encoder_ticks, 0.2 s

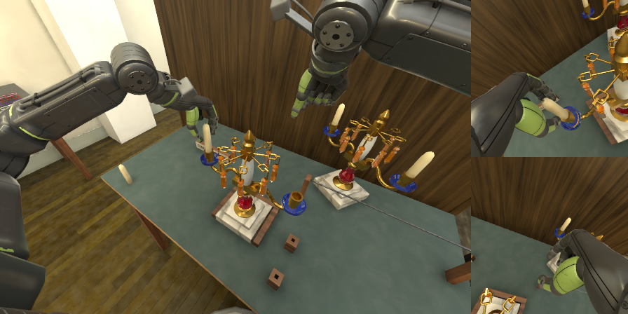R joints 116 24 -84 96 76 -98 104, 518 -51 370, 13 22 -97, 87 -50 0, 19, tips 15 23 124, 15 71 126, 6 43 74, -10 40 66, -22 39 59. L joints 93 57 -70 112 82 -74 35, 488 185 285, 2 -9 -100, -92 39 -5, 27, tips 15 -26 124, 24 -68 125, 6 -68 125, -10 -41 62, -21 -39 56. Torso joints 343. Base. Head 12 42. Camera 104 19 568, 73 15 -67, 21 -98 0
3363,2317,1092,3137,2909,930,3226,19,15,23,124,15,71,126,6,43,74,-10,40,66,-22,39,59,3112,2698,1250,3324,2979,1201,2445,27,15,-26,124,24,-68,125,6,-68,125,-10,-41,62,-21,-39,56,343,0,0,2048,2183,2525

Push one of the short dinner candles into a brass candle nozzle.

3363,2317,1092,3137,2909,930,3226,19,15,23,124,15,71,126,6,44,74,-10,40,65,-22,39,59,3148,2670,1260,3288,3011,1145,2427,27,15,-26,124,24,-68,125,6,-68,125,-10,-41,64,-21,-39,57,343,0,0,2048,2183,2525
